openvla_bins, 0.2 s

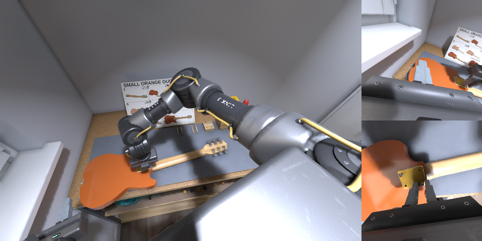R -159 216 695, -3 59 80, 95 -23 20, 18. L -365 266 467, -45 -47 76, 88 -35 31, 0. Base. Camera 747, 0 -66 -75

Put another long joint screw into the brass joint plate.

128 127 127 128 128 128 41 128 128 128 128 128 128 0 128 128 128
